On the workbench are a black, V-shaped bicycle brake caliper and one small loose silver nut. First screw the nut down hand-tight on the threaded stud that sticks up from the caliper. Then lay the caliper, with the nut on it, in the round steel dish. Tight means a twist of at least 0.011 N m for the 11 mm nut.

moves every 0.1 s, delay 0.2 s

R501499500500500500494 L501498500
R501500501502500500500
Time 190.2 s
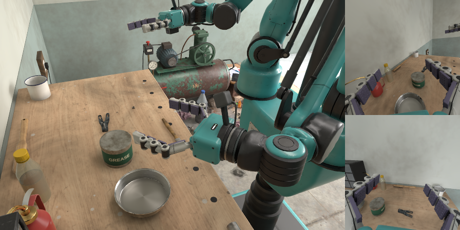C536 R468570462415507447450522584116e595503467 L490583358415507552552495586116e592507369

R501503501504499500489
R500508502509498500500 L501499501
R499513502514497500495
R498518503518495500500
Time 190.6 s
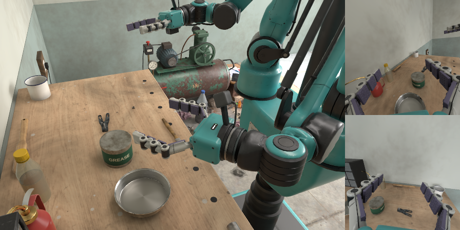C536 R468571462416509447449520584104e595503467 L490583358415507552552495586116e592506369

R498521503521494500494
R499523503523493500500
R499523503523493500495
R499523503523492499500
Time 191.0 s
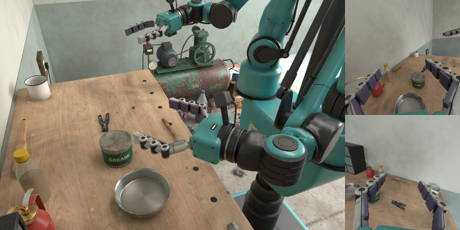C536 R467577463418519445445502583092e592502468 L490583358415507552552495586116e592507369

R498523503523491499494
R498524503523491499500
R498524503523490499495
R499523503522489499500
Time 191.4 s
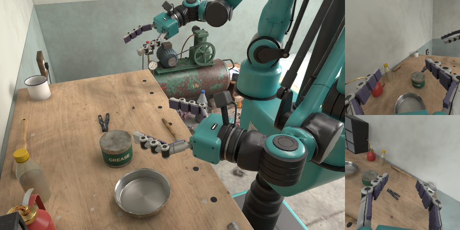C536 R466586463424534445437480575080e589502469 L490583358415507552552495586116e592507369

R499523504522489498495
R499523503521488498500
R498523503521488498494
R499522503521487499500
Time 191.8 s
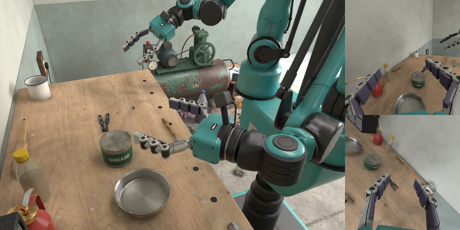C536 R466594464431548447429463560069e585502471 L490583358415507552552495586116e592507369

R499522504521486499495
R499522504520486498500
R499522504520485498495
R499522503520485498500
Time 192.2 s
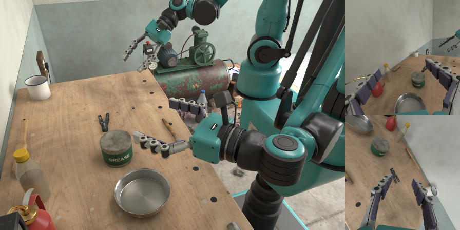C536 R465602465439561450421452538057e580502473 L490583358415507552552495586116e592506369

R499522503519485498495
R499522503519485498500
R499521503519484498494
R499521503519484498500
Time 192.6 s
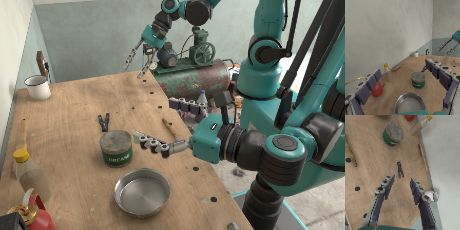C536 R464610466449573455415448512047e575502474 L490583358415507552551495586116e592506369

R499521504518484497497
R499521504517484497500
R498522504517483496497
R498523504517483494500
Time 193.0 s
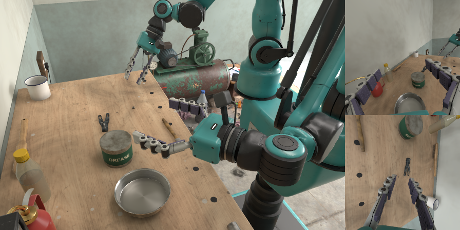C536 R463618467458583463415450485037e568503475 L490583358415507552551495586116e592506369

R497523505516484492497
R497524506516484490500
R496524506515485489496
R496525506515485488500
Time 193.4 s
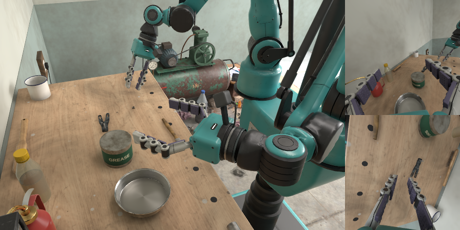C536 R462626469470591473417461460031e560504476 L490583358415507552551495586116e592506369

R496525506515485487500
R496524507515486487500
R496523506514487488500
R497519506512489490500
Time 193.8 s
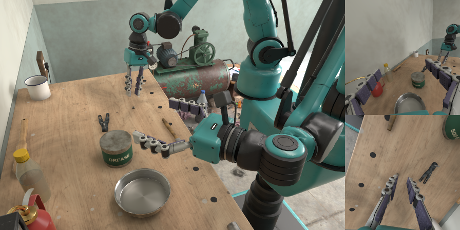C536 R460635471487598486422481441027e548508475 L490583358415507552551495586116e592506369

R498514504509492492500
R499508503506495495500
hold
hold
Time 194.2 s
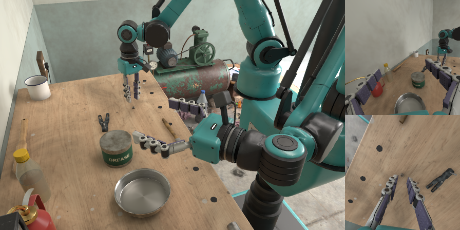C536 R459642472499600498428498430027e537513473 L490583358415507552551495586116e592506369

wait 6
R502497500
hold
R502497500
hold
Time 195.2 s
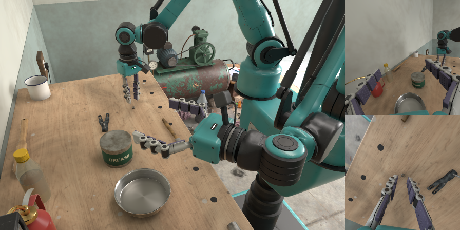C536 R459642473500600500429500429027e536514473 L490583358415507552552495586116e592506369

hold
R501500500500503500500
R501501500500507500500
R501504500500514500500
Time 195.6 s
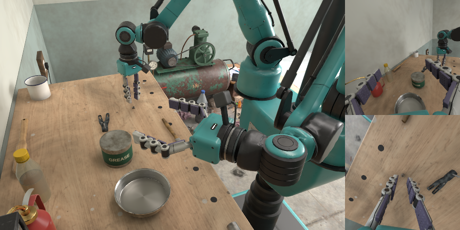C536 R459642473500600500429500429027e536514473 L490583358415507552552495586116e592506369

R501506500500519500500
R501508499500522500500
R501508499500523500500
R501509499500521500500
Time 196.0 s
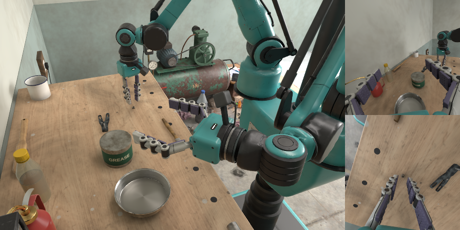C536 R459644472500600500419500442027e535514473 L490583358415507552552495586116e592506369

R501510500500517500500
R501509500500511500500
R501507500
R501504500
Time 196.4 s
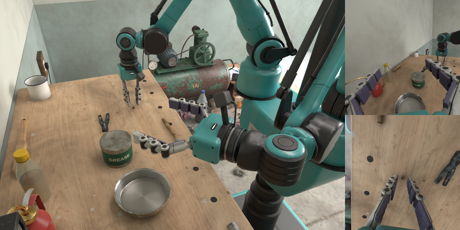C536 R459647472500600500408500462027e532516472 L490583358415507552552495586116e592506369

hold
hold
hold
hold
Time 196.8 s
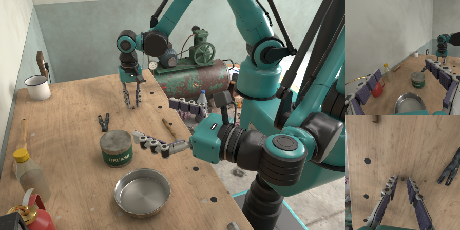C536 R459649472500600500407500464027e531517472 L490583358415507552552495586116e592506369

R501500500500501500500
R501502500500502501500
R501503500
R501504500
R501504500500500500500
R501504500
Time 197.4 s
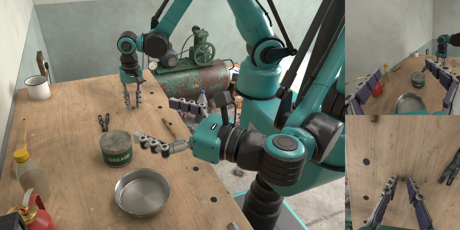C536 R459650472499600500406500466027e530518472 L490583358415507552552495586116e592506369

R501498500
hold
hold
hold
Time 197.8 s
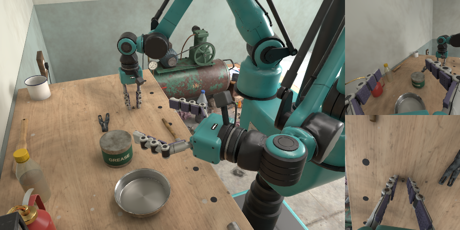C536 R459651472500600500406500466027e529518472 L490583358415507552552495586116e592506369

hold
hold
R501499500500500500481
hold
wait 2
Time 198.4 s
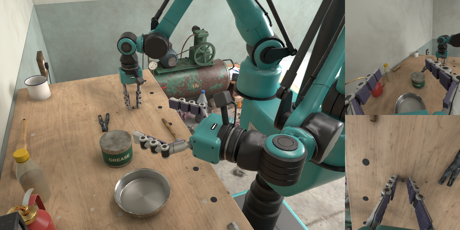C536 R459651472500600500406500466027e530518472 L490583358415507552552495586116e592506369

hold
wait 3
R501494501
R501489501
R500481500500497500500
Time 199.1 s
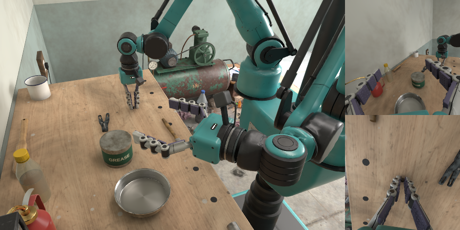C536 R459651472500600500406500466010e530518472 L490583358415507552552495586116e592506369

R500475498500494500500
R499470495500489500500
R497468494500484500500
R496468492500480501500
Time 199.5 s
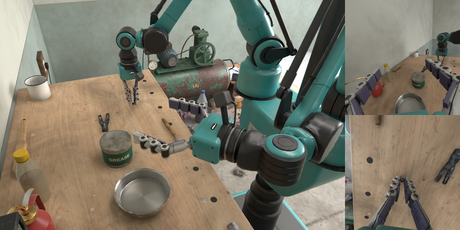C536 R459645472500600500407500462010e533516472 L490583358415507552552495586116e592506369

R494471490500478501500
R492476485500477501500
R489483482500476500500
R486490478500476500500
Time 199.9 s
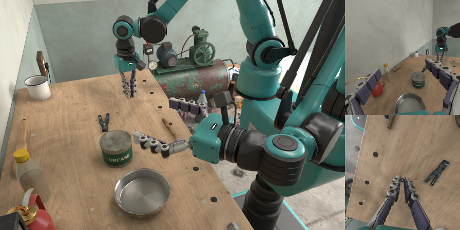C536 R457635469500600500418500442010e539512472 L490583358415507552552495586116e592506369

R484495475500476500500
R484497473500476500500
R484498472500476500500
R484498472499476500500
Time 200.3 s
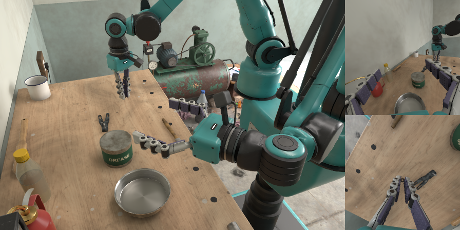C536 R453632462500600500437500422010e539512469 L490583358415507552551495586116e592506369

R483499472499476501500
R483499473499477501500
R483499473500477501500
R483500473500477500500
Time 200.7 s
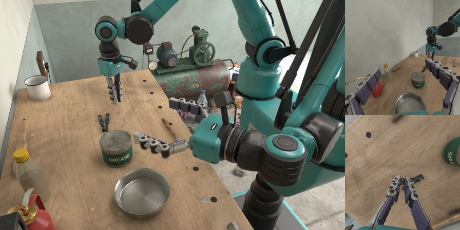C536 R447632452500600500461500408010e535515466 L490583358415507552551495586116e592506369

R483502473500476500500
R485505475500477500500
R487506478500479500500
R490506483500484500500
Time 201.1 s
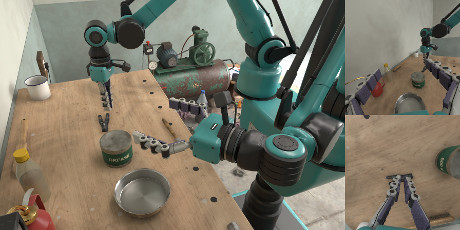C536 R441633443500600500487500401010e530518462 L490583358415507552551495586116e592506369

R493504488499489501500
R496502493499493501500
hold
R500498499500499500500
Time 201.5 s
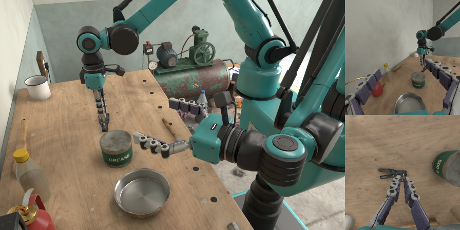C536 R438635437500600500505500400010e526522459 L490583358415507552551495586116e592506370

hold
hold
hold
hold
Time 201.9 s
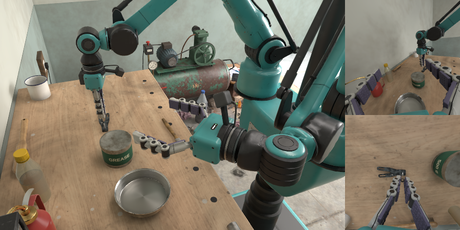C536 R437635436500600500507500400010e526522459 L490583358415507552552495586116e592506369

R502502501
R502505501
R502509501
R502512500
R502513500
R502513500
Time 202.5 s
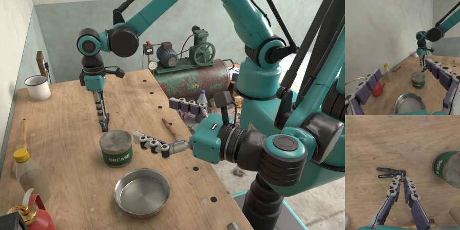C536 R438637437500600500507500400010e525523459 L490583358415507552552495586116e592506369

R501509501
R501506501
hold
hold
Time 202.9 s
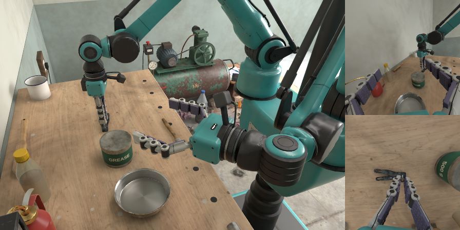C536 R438642436500600500507500400010e523524458 L490583358415507552552495586116e592506369

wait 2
R501499500
R500500500
R500501499
R500502500
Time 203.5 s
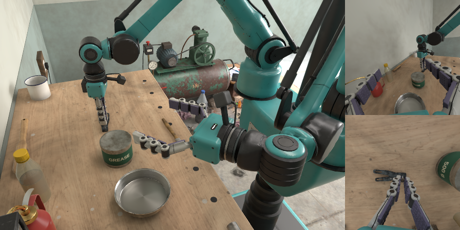C536 R438643437500600500507500400010e523525458 L490583358415507552552495586116e592506369

R501502500
R501502500
R501498500
hold
hold
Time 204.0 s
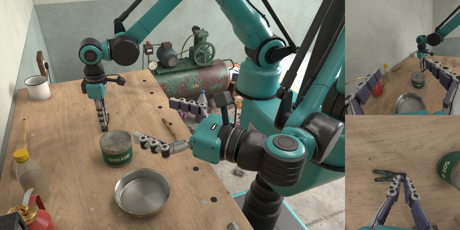C536 R438644436500600500507500400010e522525458 L490583358415507552552495586116e592506369

hold
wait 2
R501499501500523500500
R501500501500545500500
R501500501500563500500
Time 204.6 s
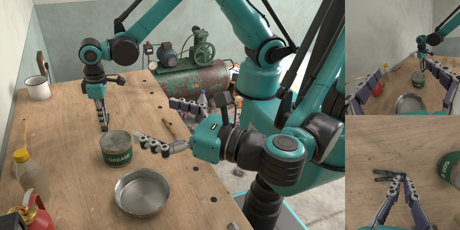C536 R438644436500600500507500400010e522525458 L490583358415507552552495586116e592506369

R501500501500569500500
R501500501500571500500
R501500501500571500500
R501500501500571500500
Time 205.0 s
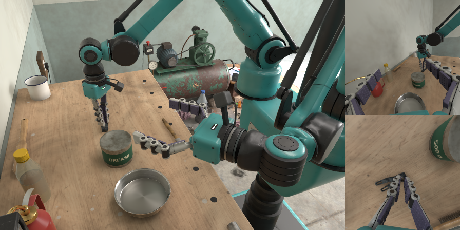C536 R438644436500600500450500413010e522526458 L490583358415507552552495586116e592506369

R501500501500571500500
R502500501500571500500
R502500501500571500500
R502499501500571500500
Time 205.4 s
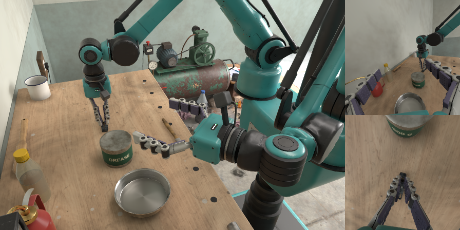C536 R437644436500600500403500476010e522526458 L490583358415507552552495586116e592506369

R501499501500567500500
R501499501500549500500
hold
hold
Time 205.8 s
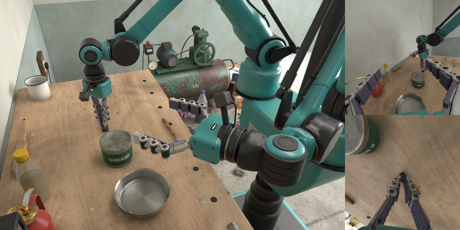C536 R438644436500600500416500554010e522525458 L490583358415507552552495586116e592506369

hold
hold
hold
R501499501500500500509
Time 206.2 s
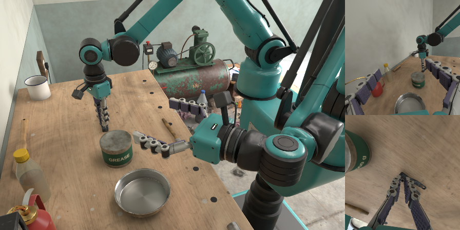C536 R438644436500600500430500572010e522525458 L490583358415507552552495586116e592506369

hold
hold
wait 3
R501498500500488500500
R501498500500467500500
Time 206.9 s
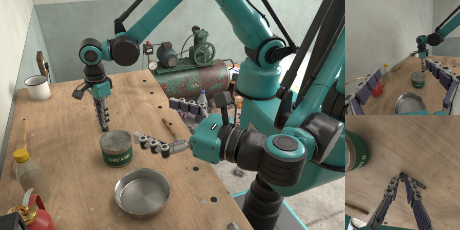C536 R438644437500600500431500572019e522526458 L490583358415507552552495586116e592506369

R501498500500447500500
R501498500500435500500
R501498500500431500500
R501498500500430500500
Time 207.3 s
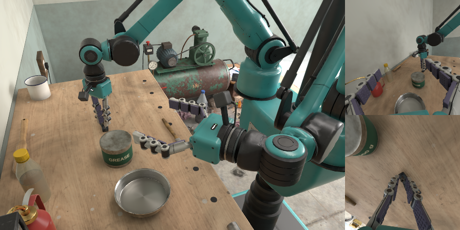C536 R438644436500600500409500540019e522525458 L490583358415507552552495586116e592506369

R500498500500430500500
R500499500500430500500
R500499501500430500500
R501499501500430500500
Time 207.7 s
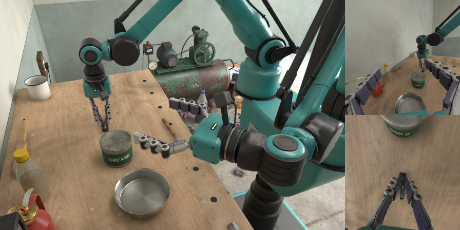C536 R438644436500600500407500462019e522525458 L490583358415507552552495586116e592506369

R501498501500430500500
R501498500500430500500
R501498500500430500500
R501498500500430500500
